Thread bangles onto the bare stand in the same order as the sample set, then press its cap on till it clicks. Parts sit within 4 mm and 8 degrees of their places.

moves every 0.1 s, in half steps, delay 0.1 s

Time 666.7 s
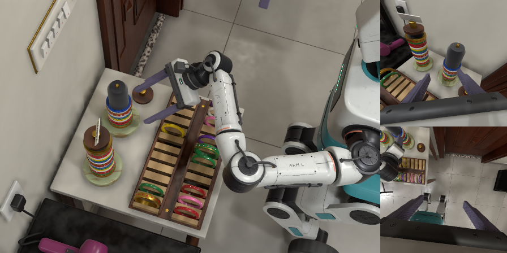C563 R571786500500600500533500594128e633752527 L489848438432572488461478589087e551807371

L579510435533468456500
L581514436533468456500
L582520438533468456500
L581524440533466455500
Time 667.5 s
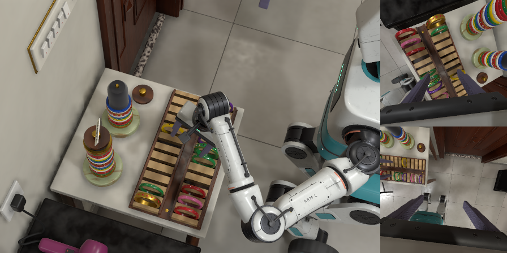C563 R571786500500600500533500594128e633752527 L523856413490598515413484547087e565816340

L540524478525478466500
L524516485519484477500
L514508490512488485500
L508504496505494491500
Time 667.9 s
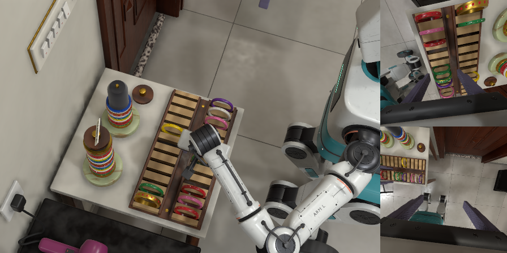C563 R571786500500600500533500594128e633752527 L531861409507595531405497532087e572819332

L503502499502498494500
L500502500
hold
hold
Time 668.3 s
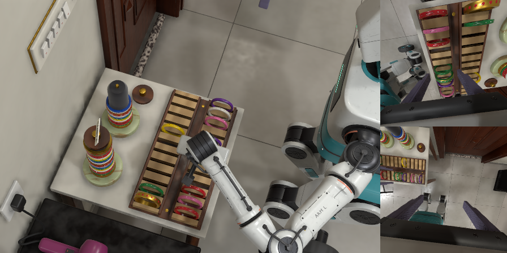C563 R571786500500600500533500594128e633752527 L532861409510594533404500530087e572819332

hold
L500518500e505496493
L499538497
L499546497
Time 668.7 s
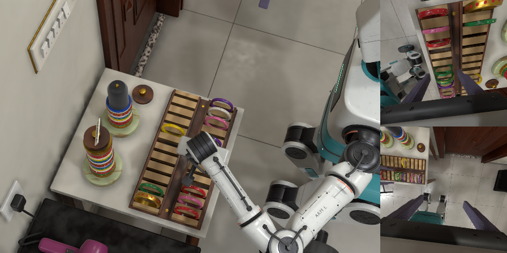C563 R571786500500600500533500594128e633752527 L532865409510594532405500530087e573819332

L500548500
L500536500
L500522500500500500474
L500510500
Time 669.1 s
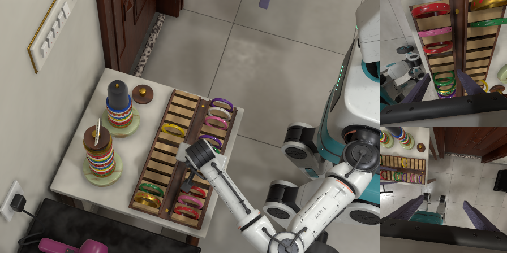C563 R571786500500600500533500594128e633752527 L531873408510594532405500530087e574821331

hold
hold
hold
hold
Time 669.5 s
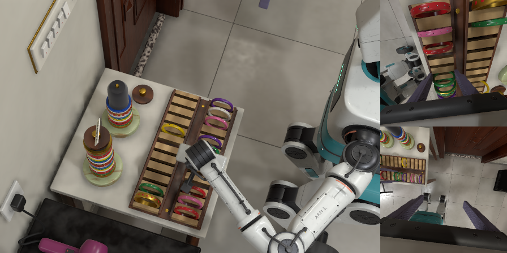C563 R571786500500600500533500594128e633752527 L532873408510594532405500530070e574821331

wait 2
L500480500
L498462499
L493452502495504507500
L487450506491510514500
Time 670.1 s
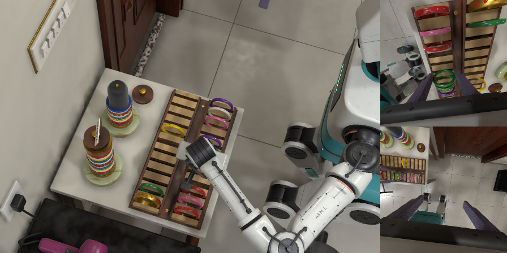C563 R571786500500600500533500594128e633752527 L531867408509595531405498531070e573819332

L479446512484514520500
L471442515480518525500
L463440519478522530500
L456438522475524534500
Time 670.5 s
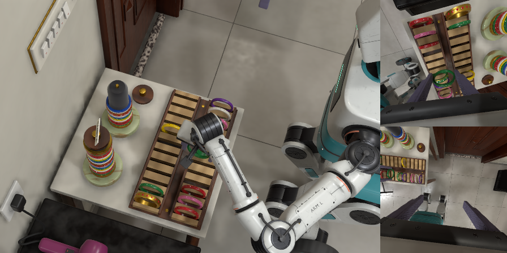C563 R571786500500600500533500594128e633752527 L525854412494598518411487544070e565815340

L446436527472524537500e462458559
L439436533471526540500e464456564
L433436538470528542500e473446563
L426438541468528542500e480444563
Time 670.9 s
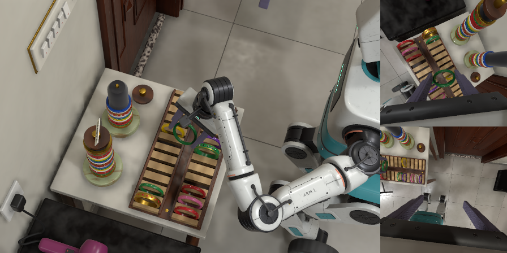C563 R571786500500600500533500594128e633752527 L512840419468595500428475565070e558805353

L418440545467528544500e484450562
L417444549467530544500
L414450550467530545500
L413456552469530546500
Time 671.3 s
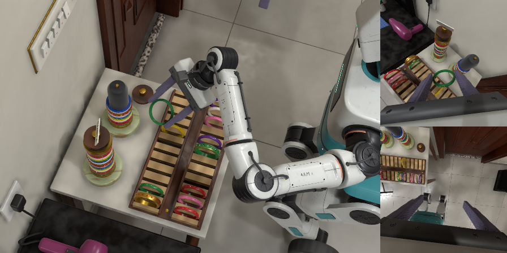C563 R571786500500600500533500594128e633752527 L494828429439578488452476585070e554796367

L413466552469530544500
L418476549470530542500
L428490546471530540500
L436500543473528535500
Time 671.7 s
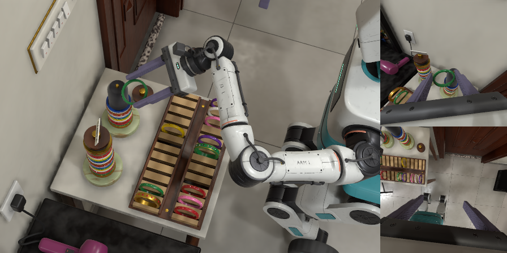C563 R571786500500600500533500594128e633752527 L476822439415552488478487597070e553796375

L451512536477524528500
L467520526484518520500
L481518517489512513500
L488512509493508508500
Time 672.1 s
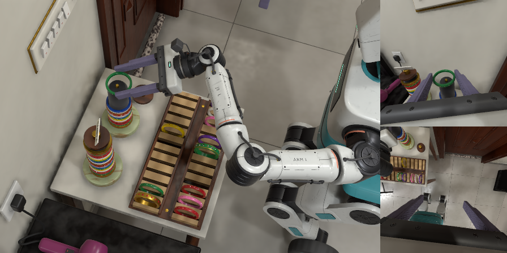C563 R571786500500600500533500594128e633752527 L468824445407536494493498600070e551800377

L494508504
L497504501499502502500
hold
hold
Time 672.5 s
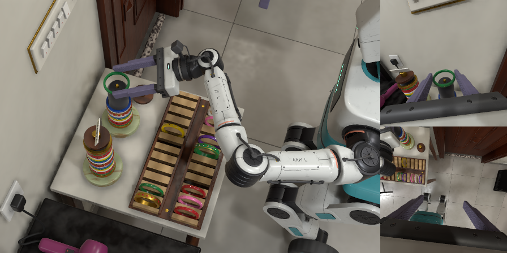C563 R571786500500600500533500594128e633752527 L468825446406534496495500600070e551800376

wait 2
L500514500
L500528500498500499500
L500544500
L500554500
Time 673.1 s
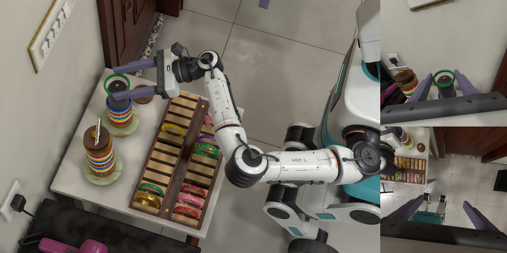C563 R571786500500600500533500594128e633752527 L468829446406534495495500600070e551803377

L500560500
L500560500
L500554500
L500544500
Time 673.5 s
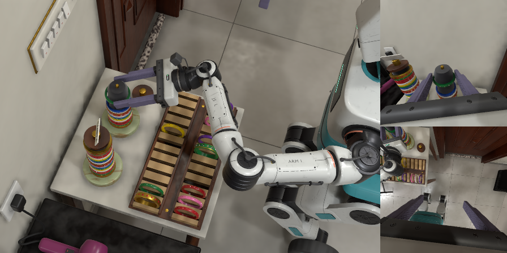C563 R571786500500600500533500594128e633752527 L468842446406534495495500600070e550809377

L500528500
L502518501500500500517
hold
hold
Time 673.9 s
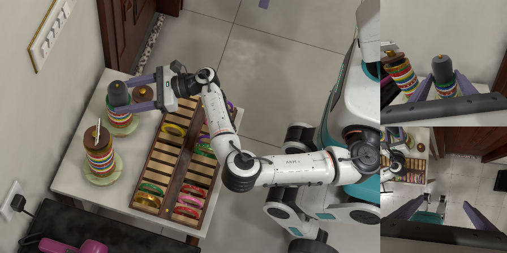C563 R571786500500600500533500594128e633752527 L468848446406534495495500600070e549811377

hold
hold
hold
L515496501505496493500
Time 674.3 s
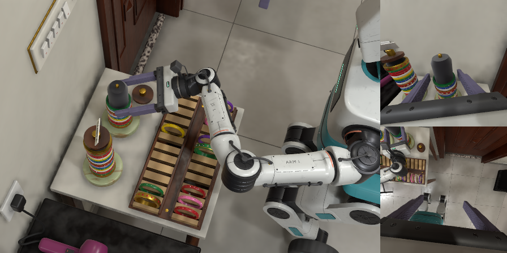C563 R571786500500600500533500594128e633752527 L468848446406534495495500600087e549811377

L529492502510490484500
L539490503515484476500
L543494505520478469500
L545500499526474463500
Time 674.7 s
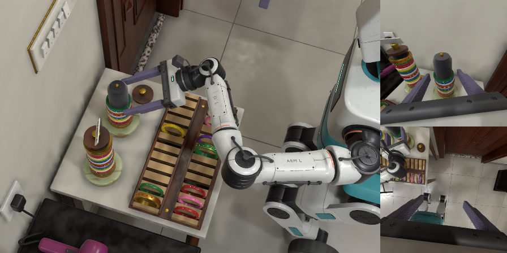C563 R571786500500600500533500594128e633752527 L476846447414550490483491598087e549809380

L549504494529472460500
L548506485532470458500
L547510481534468459500e501492496
L547514476534468459500
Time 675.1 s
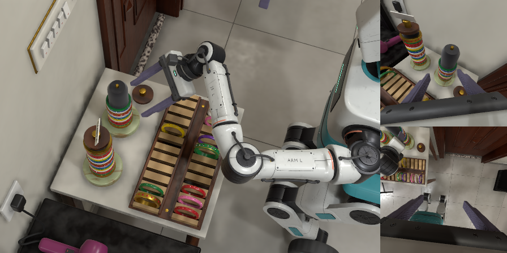C563 R571786500500600500533500594128e633752526 L486848444436576489457477587087e550807380

L547516475532468458500
L547522475533468456500
L546526474533468456500
L546528474532468458500
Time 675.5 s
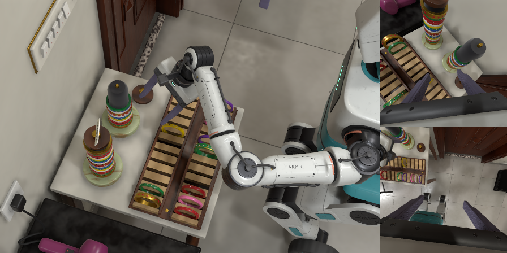C563 R571786500500600500533500594128e633753526 L497852439466594498430476568087e550810374

L542528477534468459500
L539528480535470457500
L536528483532470458500
L530524487526474463500
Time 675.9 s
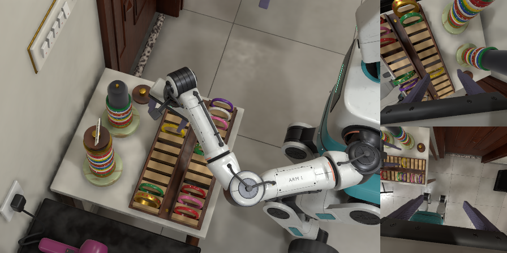C563 R571786500500600500533500594128e633753526 L505858434494598518411487544087e552817365

L522518491522478468500
L513510494517484476500
L508506496512490485500
L503502499506494494500
